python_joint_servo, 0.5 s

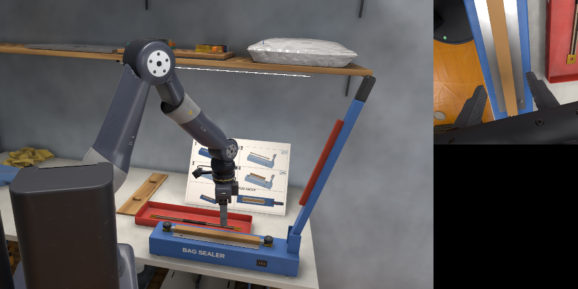R joints 71 32 100 -4 46 42, 185 -386 151, -3 -6 -100, 94 -33 -1, 59. Torso joints 542. Base. Camera -655 -75 685, 90 -30 -32, -30 -95 5
arm.servo_j([1.231, 0.557, 1.749, -0.071, 0.796, 0.726])
arm.gripper.move(0.059)
torso.move(0.542)
base.move(0.000, 0.000, 0.000)

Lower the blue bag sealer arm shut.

arm.servo_j([1.241, 0.375, 1.607, -0.313, 0.952, 0.153])
